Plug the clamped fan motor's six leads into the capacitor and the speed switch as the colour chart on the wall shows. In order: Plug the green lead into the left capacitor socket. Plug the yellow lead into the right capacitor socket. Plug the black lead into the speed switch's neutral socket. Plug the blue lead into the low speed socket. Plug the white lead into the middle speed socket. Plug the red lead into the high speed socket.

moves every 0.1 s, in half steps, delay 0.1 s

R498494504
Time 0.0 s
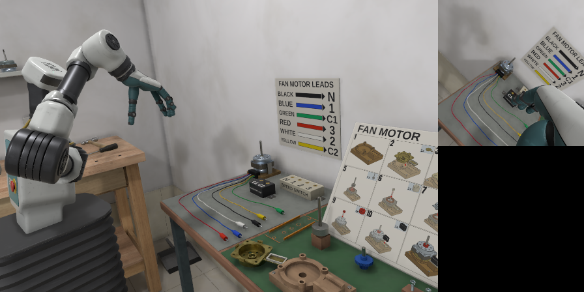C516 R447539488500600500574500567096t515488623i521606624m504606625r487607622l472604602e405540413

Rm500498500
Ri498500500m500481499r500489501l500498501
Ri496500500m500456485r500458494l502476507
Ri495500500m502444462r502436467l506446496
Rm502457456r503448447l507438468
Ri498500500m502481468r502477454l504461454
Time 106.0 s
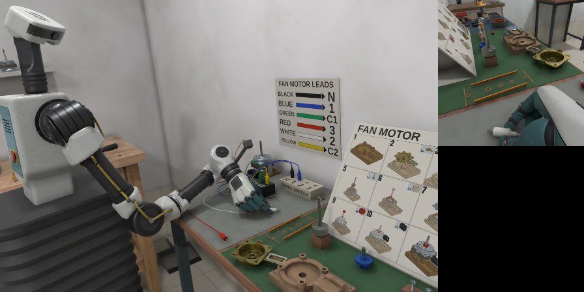C516 R525619483564577494491500400001t515536625i516559626m507545563r490543556l478541551e432609474

R498498499
hold
hold
Rt500507498i501492498
Rt500501500i500499500
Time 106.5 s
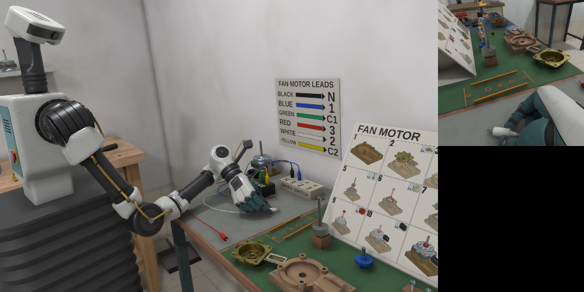C516 R525619483564577494491500400001t516536625i516559626m507545563r490543556l478541551e432609474

Rt500498500i500502500
Rt500496500i500504500
R499500502t500493499i499507499m500500502r500499502l500499501
Rt499493500i499506499m500498504r500498504l500499503
Rt499493500i499506499m499498508r500497505l501498506
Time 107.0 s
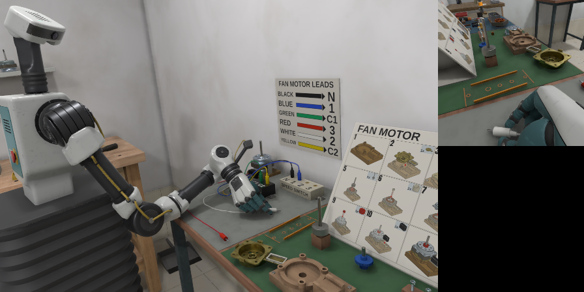C516 R525619483564577494491500400007t516532624i516562626m507545564r490543557l478541551e432609474

Rm499499504r500499506
R498496499t498496500i499503500
Rt499501500i500501500m500500505r500500505l500500504
R497488501t499507499i500495499m500500504r500500502l500500502
R497478501t500512498i501491498m500500501r500500499l500501499
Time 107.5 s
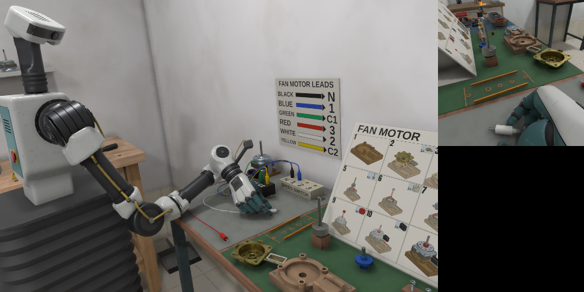C516 R525619483564577494491500400012t516528624i515567625m506543571r490541564l479539558e432609474

R497468501t500512497i501489497m500500497r500500497l501500497
R498460499t501508498i501493498r500500497l501501497
R498464499t500492502i499505502m500500502r500500502l500500502
R497478501i499506503m500501503r500499503l500500502
Ri499506502m500501503
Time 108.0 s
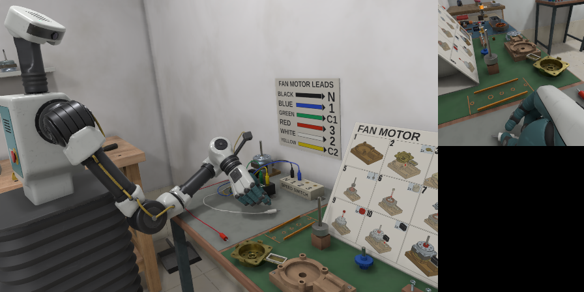C516 R525612483564577494491500400000t516536623i516560624m506543571r490541563l479540557e434608474

Rm500500502r500500502l500500502
R498496499m500500502
R498492499
R498482499e501486498
R497466501l500499500e499468497
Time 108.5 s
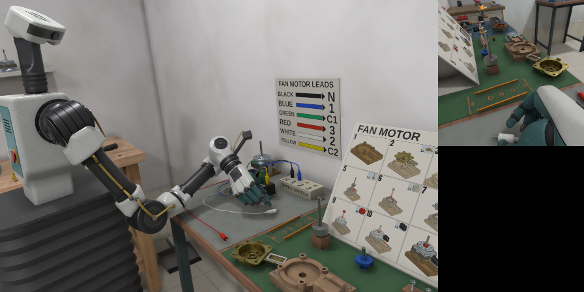C516 R525611483564577494491500400009t515530624i515564625m506544574r490540566l479540560e435608475

R497450501e498452499
R496442500e500448500
R496442500e501448498
R497448501e499450497
R499454502e499452497
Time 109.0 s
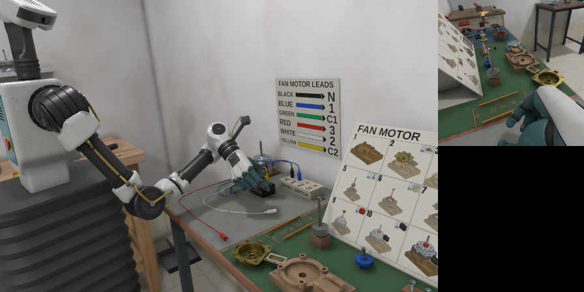C516 R525598483564577494491500400009t515530624i515564625m506544574r490540566l478539560e435597475

R498458499e497454496
R497456501e497454496
R497456501e497454496
R497456501e497454496
R496460500e495456496
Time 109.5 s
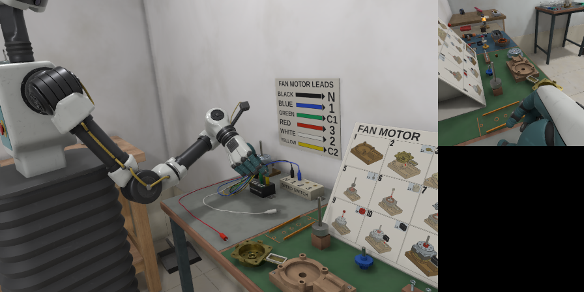C516 R525587483564577494491500400009t515530624i515564625m506544574r490540566l478539560e434585475

R496470500e494458495
R497484501
hold
hold
hold
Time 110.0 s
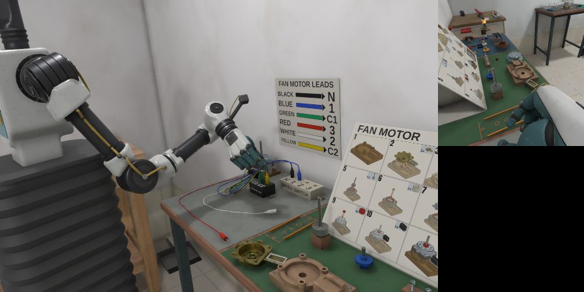C516 R525583483564577494491500400009t515530624i515564625m506544574r490540566l478539560e433577475

hold
R498494499496490505500
R498494499493480510500
R499496497490472513500
R499496497489470515500
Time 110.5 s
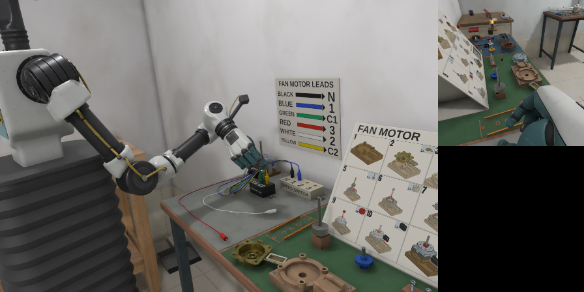C516 R525583483561579497500497400009t515530624i515564625m506544574r490540566l478539560e433578474

R498498499487466514500
R500498500485466513500
R500500500483466512500
R500500500483468512500
R498502499483468512500
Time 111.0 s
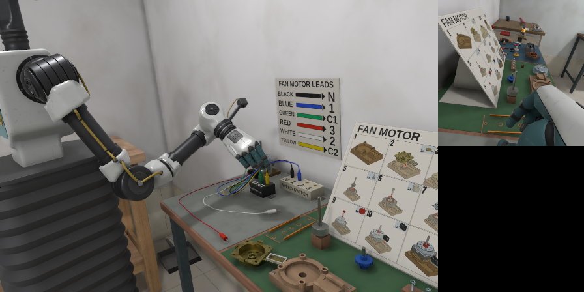C516 R525584483551586503530486406009t515530624i515564625m506544574r490540566l478539560e431579468

R500502500483466512500
R499502502482466509500
R499502502481466507500
R497502501481468507500
R497504501481466507500
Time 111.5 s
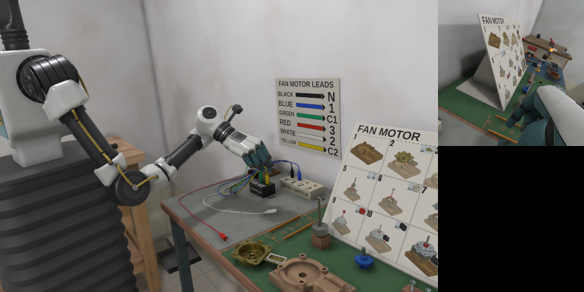C516 R525586483542591502558476422009t515530624i515564625m506544574r490540566l478539560e429580461

R499504502481466507500
R500506500480466504500
R499506502480466504500
R497506501480466504500
R497506501481466502500
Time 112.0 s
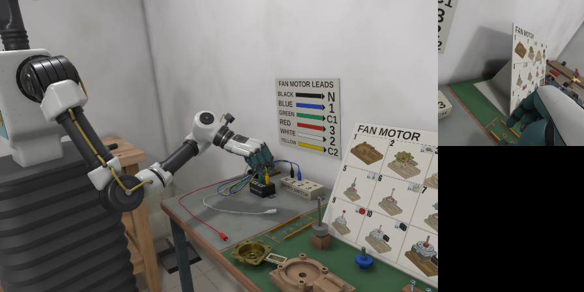C516 R525588483537593498577468445009t515530624i515564625m506544574r490540566l478539560e427581454

R497508501481466502500
R499508502482466500500
R499508502482466500500
R499510502482466500500
R497510501482466500500
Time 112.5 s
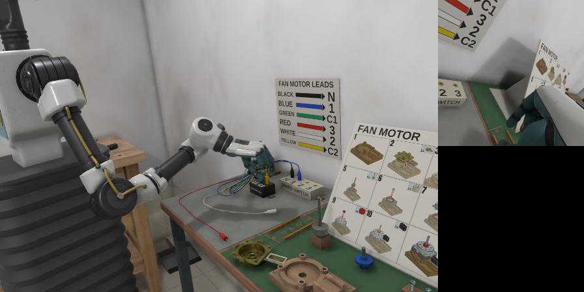C516 R525591483536593493591463480009t515530624i515564625m506544574r490540566l478539560e425580445

R497510501482466500500
R497510501482464500500
R497510501482466500500
R497510501482466500500
R499512502481466498500
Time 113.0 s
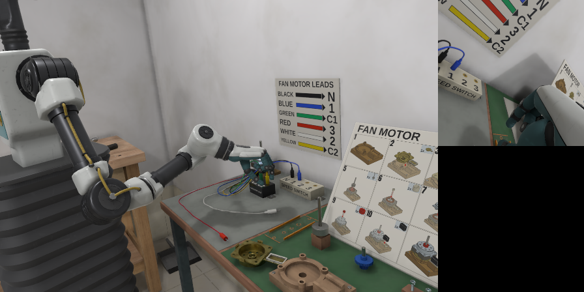C516 R525594483538592490592463511009t515530624i515564625m506544574r490540566l478539560e424577434

R499512502481464498500
R497512501483466499500
R497512501481466498500
R497512501481466498500
R497512501482466496500
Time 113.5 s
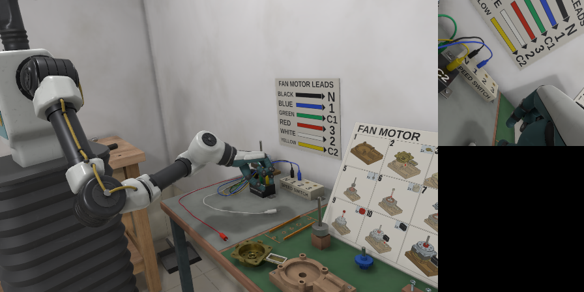C516 R525598482544589487581467547009t515530624i515564625m506544574r490540566l478539560e424572425

R497512501482466496500
R497514501480466495500
R497514501480466495500
R497514501481466493500
R497512501482466491500
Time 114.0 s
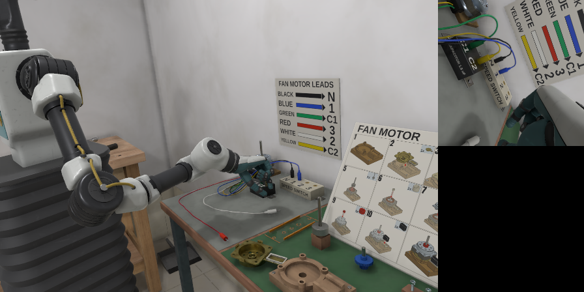C516 R525602482551585486564474572009t515530624i515564625m506544574r490540566l478539560e425568419

R497514501482466491500
R498514499482468491500
R498514499483468490500
R498514499483466490500
R497514501484466488500
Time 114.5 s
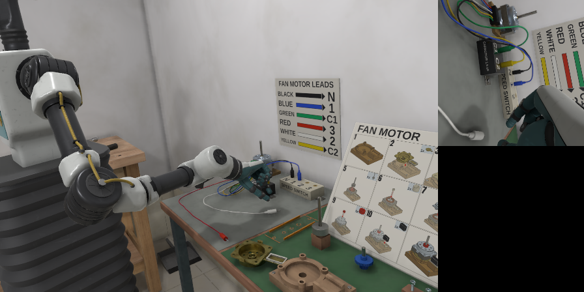C516 R525606482562578490535484592009t515530624i515564625m506544574r490540566l478539560e426564414

R497512501484466486500
R496514498484466486500
R497514496486468487500
R496514498487468485500
R498512499489470486500
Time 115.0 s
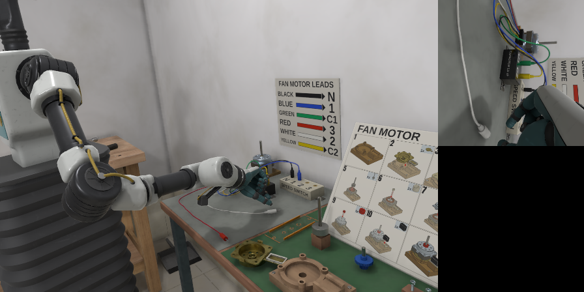C516 R525610481572569501505494600009t515530624i515564625m506544574r490540566l478539560e428561411

R498510499490474489500
R498504499494486493500
R497498501497494496500
hold
R498496504
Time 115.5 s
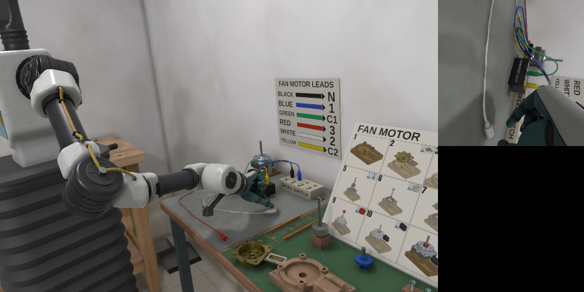C516 R525612481577564508490500599009t515530624i515564625m506544574r490540566l478539560e429558409

hold
R499500502
R501512503500504500500
R503524504500508500500
R503530504
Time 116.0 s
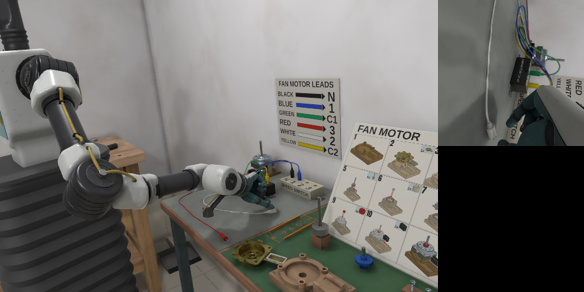C516 R525613481577564507490500600009t515530624i515564625m506544574r490540566l478539560e429559410

R501526503
R499518502
R497512501
hold
hold
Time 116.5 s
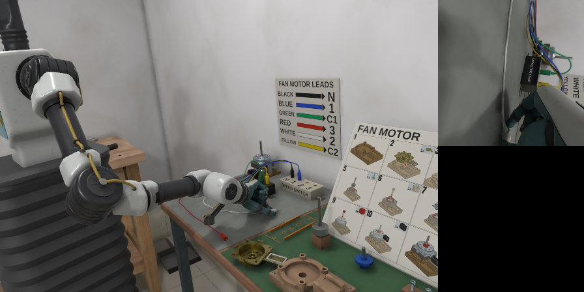C516 R526619481577564505493500600009t514530624i515564625m506544574r490540566l478539560e427564415

Rt501499500
Ri500500501
Rt501505500i500497501
R499500502
Ri501494500
R499500502499502502500t500505500i501493500
Rt500505500i501492499
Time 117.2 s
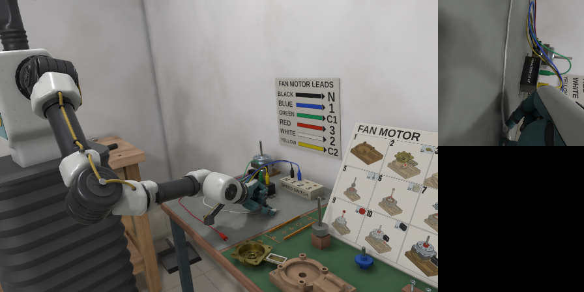C516 R525619482577564506493500600004t515534624i515562626m506544574r490540566l478539560e427564415

Rt500505500i501491499
R500502500t501504498i502491497
Rt502510496i503485495m500500497r500500497l501501498
Rt503517493i504480491
Rt502517494m500500497r500500497l501501497
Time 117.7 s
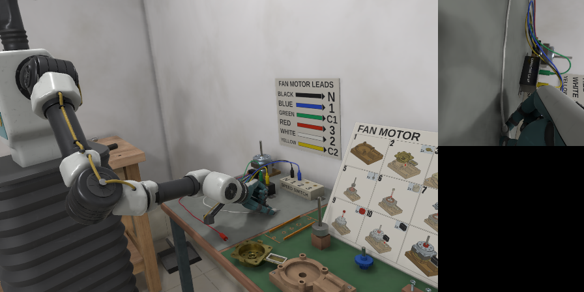C516 R526619482577564505493500600001t515536624i516559627m506544573r490540565l479539559e427565415

Rt502517494i503479492m500500497r500500497
Rm500500497r500500497l500500498
Rm500500497r500500497l500500498
R500492500504504502500m500500497r500500497l500500498
R500484500509510504500
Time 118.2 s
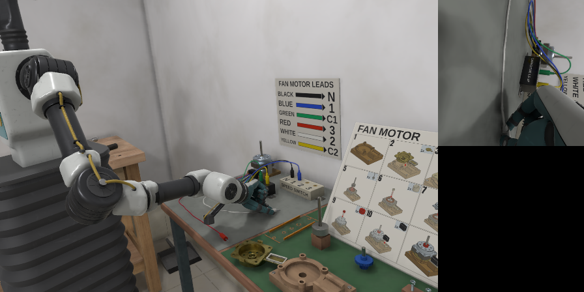C516 R526619482577564505494499600000t515536624i516558626m506544568r490540560l479540555e427565415

R505472504516516508500t502514495i503483493m500500497r500501497l500501498
R506466505523520513500t502509497i502488496m500500497l500501498
R510466507526522515500t502507498i502490497l500501498
R514468509526524515500t502509498m500501498r499501499
R515472510526526515500l500501499
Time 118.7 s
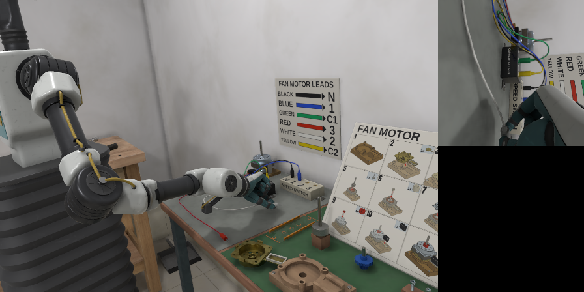C516 R527613482571570505510482598001t515535624i516558626m507544564r490541557l478541552e427563414

R518474509528526516500i501491497r499502499
R518476509527526517500
R517476510525526516500
R517480510525526516500
R517480510527526517500
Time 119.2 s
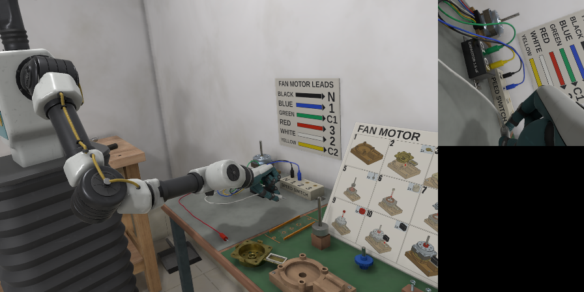C516 R531608484562578507533465588001t515535625i516558626m507545563r490543556l478542551e428565417

R518482509527524517500
R519482511526524515500
R519484511525526516500
R519484511527526517500
R522484510527526517500
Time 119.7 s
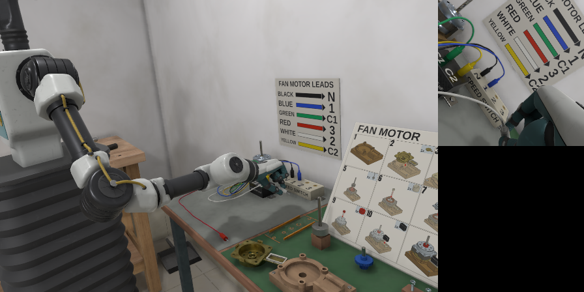C516 R537604487551585515560453565001t515535625i516558626m507545563r490543556l478542551e430568422

R522486510525524516500
R519486511525524516500
R519486511525526516500
R521488512526526519500
R521490512526526519500
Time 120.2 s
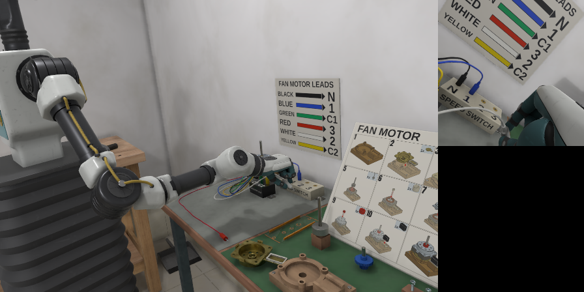C516 R542601490542587525579451538001t515535625i516558626m507545563r490543556l478542551e433570428

R521490512525526518500
R520490514525524516500
R522490515525524516500
R520492514525526518500
R522492515525526518500
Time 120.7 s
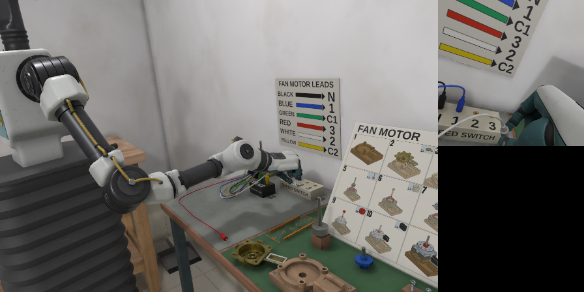C516 R547600493535587535590459511001t515535625i516558626m507545563r490543556l478542551e437571436

R521494517525526518500
R521494517525524518500
R520496518525524518500
R522498519525526518500
R523500522525526518500
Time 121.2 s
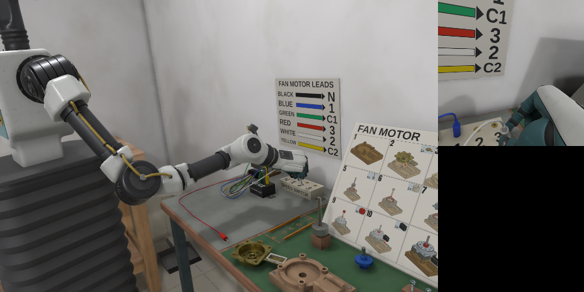C516 R553599498530582548595477480001t515535625i516558626m507545563r490543556l478542551e441572446

R521502525523524517500
R519504525520522518500
R517506526517518515500
R512506521512514512500
R505504513
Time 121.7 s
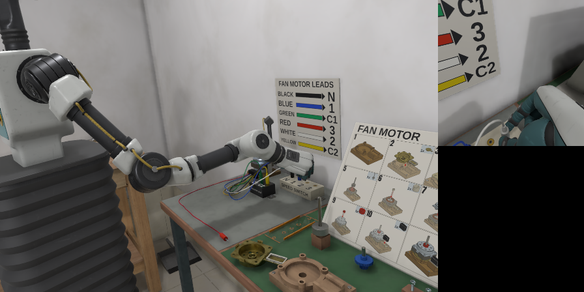C516 R559601504528577558591497459001t515535625i516558626m507545563r490543556l478542551e446570458

R500498504
hold
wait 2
R501496512
R508498521
R510504527
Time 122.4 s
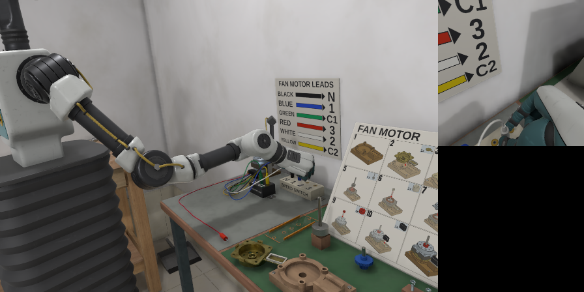C516 R560602506527577558591500458001t515535625i516558626m507545563r490543556l478542551e447569461

R509510524
R503512517
R500510509
R499506502
R498506499
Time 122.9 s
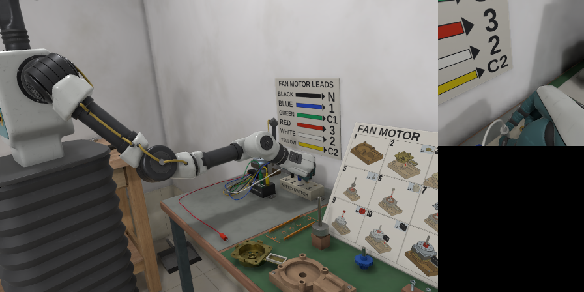C516 R562605511527577558591500458001t515535625i516558626m507545563r490543556l478542551e449568468

hold
R496500500
hold
hold
R498506499t501511496
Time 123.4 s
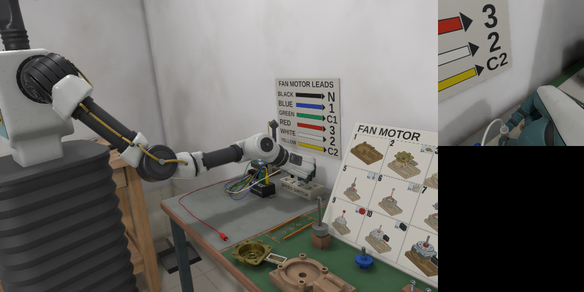C516 R562606511528577558591499458001t516535625i516558626m507545563r490543556l478542551e449568468

R497512496t501512496i502490497
R496514498t501513496i502488496
R497510501t500514495i502485495
Rt500516494i502483494m500500499
Rt500518493i503481493
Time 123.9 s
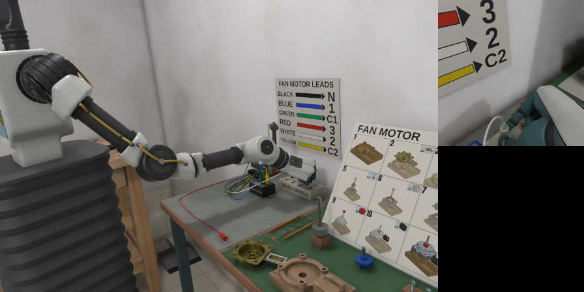C516 R562608511528577558591499458001t517536624i516558626m507545563r490543556l478542551e449568469

Rt500520492i504479491
Rt500522491i504477490
Rt500516494i503483493
R497502501t500506498i500494498
R497498501t500499500i498501500
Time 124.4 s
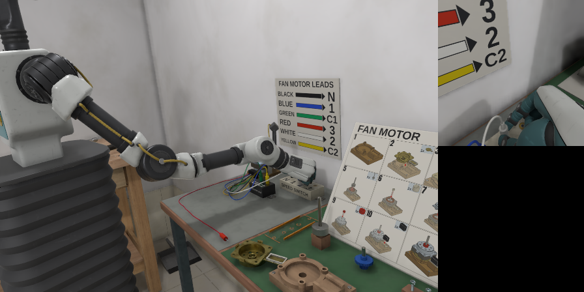C516 R562608511528576558591499458000t517536624i518558626m507545563r490543556l478542551e449568469

R499486502t500497500i499503500
R498472504t500495500i499505500
R497464505t499494500i499506499m500499505r500498503l500498503
R495470502i499503499m500499504r500499503l500499503
R496482500t499500500m500499508r500498507l501498505
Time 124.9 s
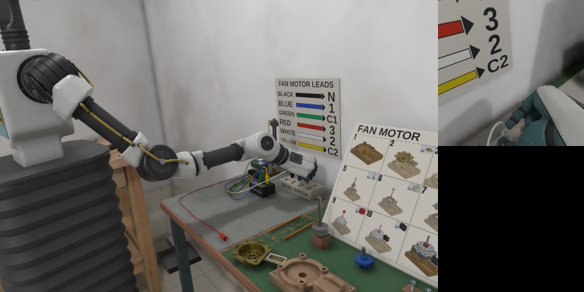C516 R562604511527577558591500458008t517531624i515563626m507545563r490543557l478541552e449568468

Ri500499500m500500504l500500503
Rt499502500m500501504r500500504l500500503
Rm500500502r500500502l500500502
Rt499504500i500494500m499499504r500500503l501499503
R500496500i501494500
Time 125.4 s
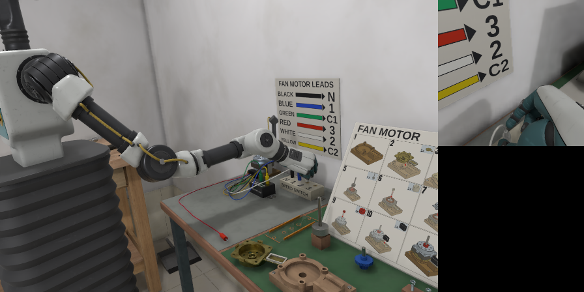C516 R562603511527577558591500458008t515531624i515563626m507544571r490541564l478540557e449568468

Rt500504500i501494500
R500496500t500504500i501494500
Ri500494500
Rt500504500i501494499
Rt500501500i500497499
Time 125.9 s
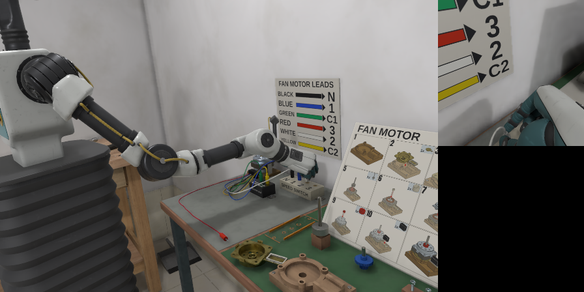C516 R563603511527577558591500458000t515536624i516556626m506543574r490541566l479539560e450567468

Rt501505498i501494497m500500499r500500499l500500499
Rt501510496i501490496m501500497r500500497l501500497
R496498500t501512496i502488496
R494500499i502488496m500500497r500500497
R493510501m500500497r500500497l501500497
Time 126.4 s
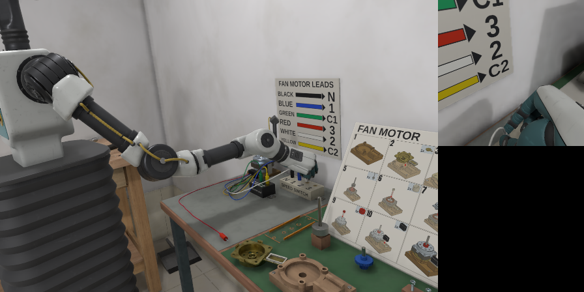C516 R563603511527577558591500458000t515537624i516553625m506543572r490541564l479539558e450567468

R494522499m500500497
R494528499m500500497r500500497
R495530497m500500497r500501497l500500498
R493530497
R495520497m500500497r500501497l500501498
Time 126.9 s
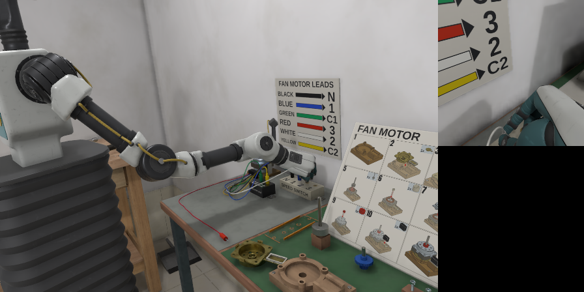C516 R562605511529576558591498458000t517537624i516553626m506543567r490540560l479539554e449568468

R493520497
hold
R494520499m500501498r500501498l500501499
R495520502t498507498i501493498r500501499
Rm500501501r500501500l500501500
hold
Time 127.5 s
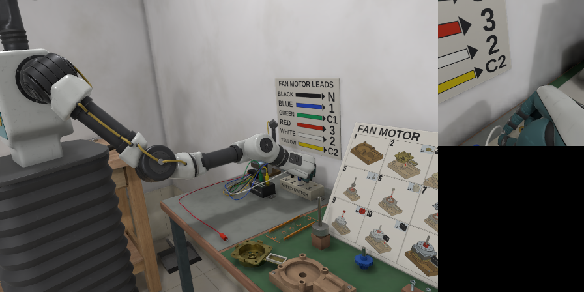C516 R562605511529576559591498458000t517536624i517553626m506544563r490542557l478541551e449568468

Rm500500503r500500502l500500502
hold
R495518502t499506498i501495498
R497506501t499502499i500498499m500500499r500500499l500500499
R496494498t500499500i500501500
R493486492495498502500t500497500i499503500
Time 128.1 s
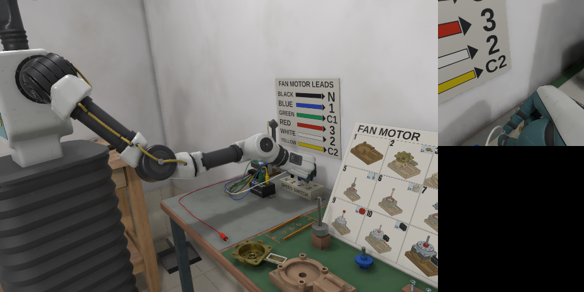C516 R562605511529576558591498458000t518536624i517553626m506544566r490542559l478541553e449568468

R485482484487494500500t500495500i499505500
R469476472479492497500t499492500i499512500m500500502r500498503l501499502
R452476462471488495500t498496500i499510500m500501504r500497504l501498503
R438478453467486495500i499506500m500501504r500499506l501498505
R432482448465486494500m500501504l500499504
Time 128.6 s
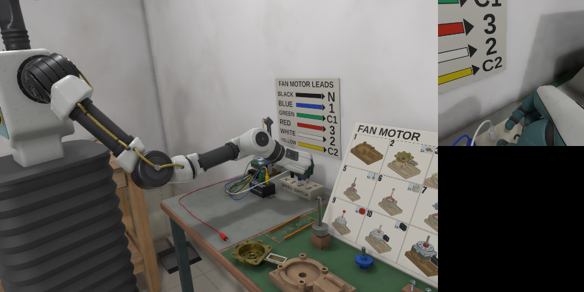C516 R557602505526583549593493463010t517529624i516563626m506544567r490540560l479540554e446571461

R427486448465486494500r500501503l500500503
R427490448465484494500m500500502r500500502
R426492450464484496500m500500502r500500502l500500502
R426494451464484496500
R427496454464486496500
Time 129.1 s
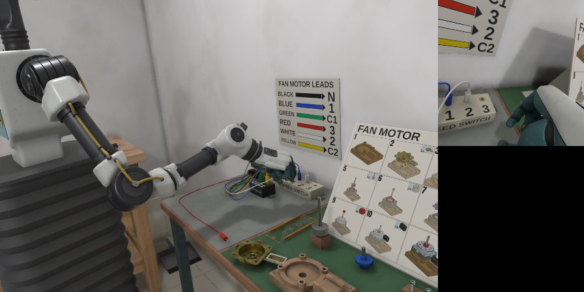C516 R539600490526594524596479480010t515529624i515564626m507545571r490540565l478539558e435574442

R427498454463486498500m500499501
R428500455463486498500
R429502458462484500500
R433504459462486500500m500499501
R436504463462486502500
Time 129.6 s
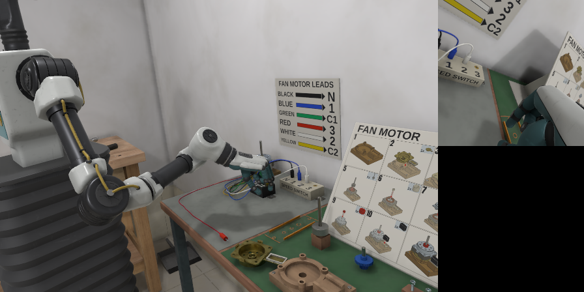C516 R521600477527596496596473501010t515529624i515564626m507544573r490540566l478539559e424573426

R437506464463486503500
R438508466463486503500
R442510468463488503500
R444512469463488504500
R447514473463488504500
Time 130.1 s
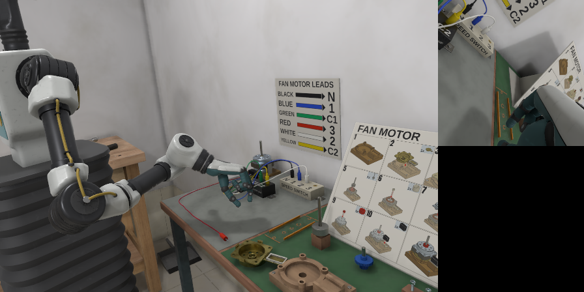C516 R506602467528592471596477519010t515529624i515564626m507544574r490540566l478539559e413572419

R450518474463486503500
R454520476463486503500
R459522479463488503500
R466526484465488503500
R473528492468488502500
